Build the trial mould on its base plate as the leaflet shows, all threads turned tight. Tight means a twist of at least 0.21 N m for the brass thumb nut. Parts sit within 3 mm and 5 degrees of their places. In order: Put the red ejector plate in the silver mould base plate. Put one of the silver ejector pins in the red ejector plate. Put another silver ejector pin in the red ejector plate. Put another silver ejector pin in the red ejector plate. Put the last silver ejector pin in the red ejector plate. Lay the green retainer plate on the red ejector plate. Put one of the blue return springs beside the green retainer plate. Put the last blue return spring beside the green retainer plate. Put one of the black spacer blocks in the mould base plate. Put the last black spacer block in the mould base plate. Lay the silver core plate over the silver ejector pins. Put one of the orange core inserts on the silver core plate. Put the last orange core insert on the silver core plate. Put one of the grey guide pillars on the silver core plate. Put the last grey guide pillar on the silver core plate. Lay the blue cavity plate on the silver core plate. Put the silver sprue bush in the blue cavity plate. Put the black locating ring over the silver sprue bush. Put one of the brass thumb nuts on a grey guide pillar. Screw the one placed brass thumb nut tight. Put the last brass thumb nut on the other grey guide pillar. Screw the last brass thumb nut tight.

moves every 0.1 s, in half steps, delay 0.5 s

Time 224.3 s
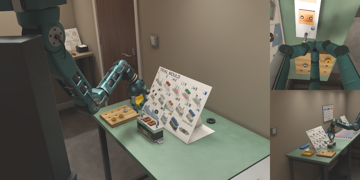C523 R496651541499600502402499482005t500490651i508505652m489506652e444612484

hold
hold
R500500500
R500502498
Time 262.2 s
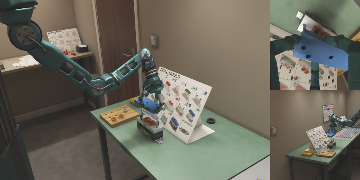C523 R511644522490599510447486584062t500458652i529517652m463521652e451598500

R500496500i458491478m543489481
Ri458491478m543489481
Ri458491478m543489481
R501498498501500498500i458491478m543489481
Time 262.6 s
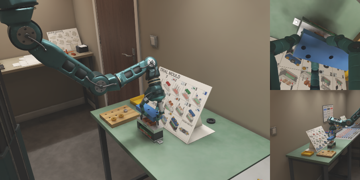C523 R511650522488599510451486586062t500458652i529517652m463521652e452597500

R502500496499500497500i458491478m543489481
R501502498499500497500t501512497i458491478m543489481
R500504500t501512497i458491478m543489481
R498508499t501512497i458491478m543489481
R498508499t501512497i458491478m544488481
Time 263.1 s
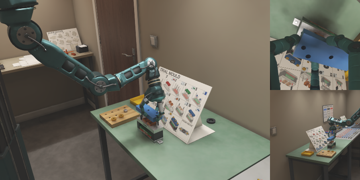C523 R511650522489599510451486586062t500458652i529517652m463521652e451597500

R500506500i458491478m543489481
R500506500t501512497i458491478m543489481
R500506500t501512497i458491478m543489481
R501508498i458491478m544488481
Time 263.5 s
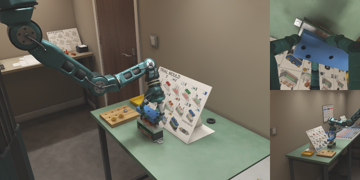C523 R512652522490599508450488586062t500458652i529517652m463521652e451598500

R501506498i458491478m543488481
R500506500i458491478m543489481
R500504500t501512497i458491478m543488480
R500502500i458491478m543488481
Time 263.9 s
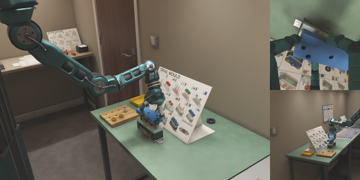C523 R512655522490599508450488586062t500458651i529517652m463521652e451598500

Rt501512497i458492478m544488480
R499498502i458492479m543488481
R497500501t501512497i458492478m543489481
Rt501512497i458492478m543489481
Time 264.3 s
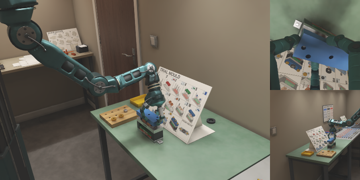C523 R512656522490599509450487586062t500458651i529517652m463521652e451598500

R499500497t501512497i458492478m543489481
Ri458492479m543489482
Rt501512497i458491478m543489481
R501498498t501512497i458492478m543489481
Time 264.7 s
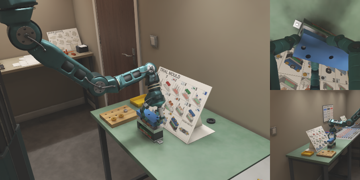C523 R512656522490599509450487586062t500458651i529517652m463521652e451598500

R503496499i458492478m543489481
R502496501i458492478m543488481
R502498501t501512498i458492479m543488481
R500502500i458492478m543489481
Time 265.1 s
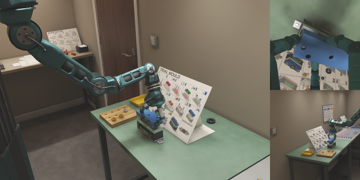C523 R511657522490599509450487586062t500458651i529517652m463521652e450598500

R500504500t501512498i458492479m543488481
R500506500t501512497i458492478m543488481
R500506500t501512497i458492478m543489481
R500506500t501512497i458492478m543489481
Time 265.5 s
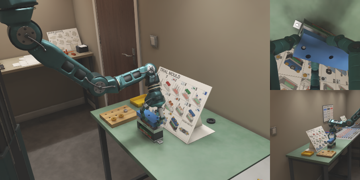C523 R512657522490599508450488586062t500458651i529517652m463521652e451598500

R500506500t501512497i458492478m543489481
R500506500t501512497i458492478m543488481
R500506500t501512497i458492478m543488481
R500506500t501512497i458492478m543488481
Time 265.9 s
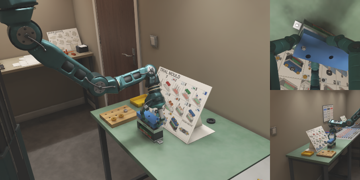C523 R512659522490599508450488586062t500458652i529517652m463521652e451598500

Rt501512497i458492478m543489481
R498500499t501512497i458492478m543488481
Rt500527491i463478478m539478481
hold
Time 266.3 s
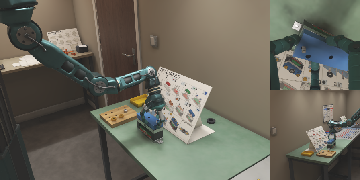C523 R512661522490599509450488586062t500458651i529517652m463521652e451598500

R500502500500500500500t500520494i469482484m532482487
Rt500506498i488493495m513493496
Rt500497501i501500500m499500500
Rt500495501i502501500m498501500
